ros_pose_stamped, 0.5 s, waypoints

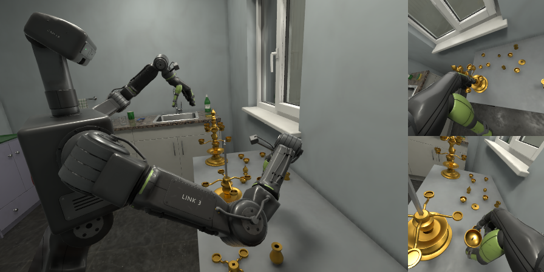R 583 -187 174, -20 28 -94, 84 54 -1, 23, tips 15 19 124, 15 70 125, 7 44 63, -10 42 56, -22 42 51. L 528 255 449, -10 -3 -100, -100 -3 10, 96, tips 15 12 123, 21 -106 124, 4 -106 125, -13 -107 122, -28 -104 102. Base. Camera 5 -625 572, 56 78 -28, 80 -60 -8
right_pose: {position: {x: 0.5833, y: -0.1873, z: 0.1738}, orientation: {x: -0.474, y: -0.864, z: -0.076, w: 0.155}}
right_gripper: {position: 0.0234}
right_thumb: {thumb_x: 0.0145, thumb_y: 0.0189, thumb_z: 0.1244}
right_index: {index_x: 0.0149, index_y: 0.0702, index_z: 0.1252}
right_middle: {middle_x: 0.0066, middle_y: 0.0444, middle_z: 0.0628}
right_ring: {ring_x: -0.0096, ring_y: 0.0422, ring_z: 0.0562}
right_little: {little_x: -0.0220, little_y: 0.0422, little_z: 0.0508}
left_pose: {position: {x: 0.5284, y: 0.2554, z: 0.4490}, orientation: {x: 0.716, y: -0.697, z: -0.024, w: 0.044}}
left_gripper: {position: 0.0960}
left_thumb: {thumb_x: 0.0151, thumb_y: 0.0120, thumb_z: 0.1231}
left_index: {index_x: 0.0211, index_y: -0.1056, index_z: 0.1242}
left_middle: {middle_x: 0.0040, middle_y: -0.1062, middle_z: 0.1253}
left_ring: {ring_x: -0.0125, ring_y: -0.1069, ring_z: 0.1215}
left_little: {little_x: -0.0281, little_y: -0.1044, little_z: 0.1022}
base: {forward: 0.0000, left: 0.0000, turn_left: 0.000}

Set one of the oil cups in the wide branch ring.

right_pose: {position: {x: 0.6015, y: -0.1377, z: 0.1921}, orientation: {x: -0.477, y: -0.861, z: -0.077, w: 0.155}}
right_gripper: {position: 0.0079}
right_thumb: {thumb_x: 0.0156, thumb_y: 0.0321, thumb_z: 0.1223}
right_index: {index_x: 0.0163, index_y: 0.0581, index_z: 0.1227}
right_middle: {middle_x: 0.0067, middle_y: 0.0445, middle_z: 0.0628}
right_ring: {ring_x: -0.0097, ring_y: 0.0423, ring_z: 0.0561}
right_little: {little_x: -0.0214, little_y: 0.0414, little_z: 0.0514}
left_pose: {position: {x: 0.5283, y: 0.2560, z: 0.4489}, orientation: {x: 0.716, y: -0.697, z: -0.024, w: 0.043}}
base: {forward: -0.0001, left: -0.0001, turn_left: 0.000}
